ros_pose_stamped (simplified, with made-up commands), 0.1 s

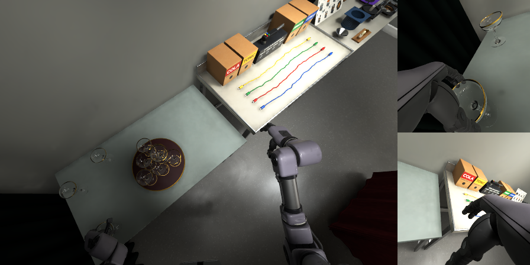R 420 -320 339, 0 0 -100, 100 0 0, 96, tips 15 -8 124, 26 102 125, 5 103 125, -11 40 66, -27 38 60. L 63 477 101, 0 0 -100, 1 -100 0, 85, tips 15 2 124, 25 -97 126, 5 -98 125, -11 -40 66, -27 -38 59. Base. Head -3 69. Camera 216 -3 1011, 36 -2 -93, -5 -100 0
right_pose: {position: {x: 0.4205, y: -0.3200, z: 0.3388}, orientation: {x: -0.707, y: -0.707, z: -0.002, w: 0.000}}
right_gripper: {position: 0.0958}
right_thumb: {thumb_x: 0.0149, thumb_y: -0.0084, thumb_z: 0.1241}
right_index: {index_x: 0.0256, index_y: 0.1018, index_z: 0.1250}
right_middle: {middle_x: 0.0050, middle_y: 0.1028, middle_z: 0.1255}
right_ring: {ring_x: -0.0113, ring_y: 0.0403, ring_z: 0.0661}
right_little: {little_x: -0.0270, little_y: 0.0376, little_z: 0.0599}
left_pose: {position: {x: 0.0634, y: 0.4769, z: 0.1010}, orientation: {x: -1.000, y: -0.007, z: -0.002, w: 0.000}}
left_gripper: {position: 0.0852}
left_thumb: {thumb_x: 0.0148, thumb_y: 0.0024, thumb_z: 0.1243}
left_index: {index_x: 0.0251, index_y: -0.0973, index_z: 0.1261}
left_middle: {middle_x: 0.0050, middle_y: -0.0982, middle_z: 0.1254}
left_ring: {ring_x: -0.0113, ring_y: -0.0400, ring_z: 0.0658}
left_little: {little_x: -0.0270, little_y: -0.0376, little_z: 0.0591}
base: {forward: 0.0000, left: 0.0000, turn_left: 0.000}
head: {pan: -0.054, tilt: 1.199}

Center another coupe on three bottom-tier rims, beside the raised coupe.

right_pose: {position: {x: 0.4204, y: -0.3199, z: 0.3388}, orientation: {x: -0.707, y: -0.707, z: -0.002, w: 0.000}}
right_gripper: {position: 0.0960}
right_thumb: {thumb_x: 0.0149, thumb_y: -0.0086, thumb_z: 0.1245}
right_index: {index_x: 0.0259, index_y: 0.1022, index_z: 0.1255}
right_middle: {middle_x: 0.0050, middle_y: 0.1026, middle_z: 0.1255}
right_ring: {ring_x: -0.0112, ring_y: 0.0404, ring_z: 0.0662}
right_little: {little_x: -0.0271, little_y: 0.0368, little_z: 0.0594}
left_pose: {position: {x: 0.0639, y: 0.4769, z: 0.1011}, orientation: {x: -1.000, y: -0.007, z: -0.002, w: 0.000}}
left_gripper: {position: 0.0866}
left_thumb: {thumb_x: 0.0148, thumb_y: 0.0004, thumb_z: 0.1253}
left_index: {index_x: 0.0251, index_y: -0.1003, index_z: 0.1261}
left_middle: {middle_x: 0.0050, middle_y: -0.0992, middle_z: 0.1254}
left_ring: {ring_x: -0.0114, ring_y: -0.0401, ring_z: 0.0655}
left_little: {little_x: -0.0273, little_y: -0.0375, little_z: 0.0592}
head: {pan: -0.055, tilt: 1.199}
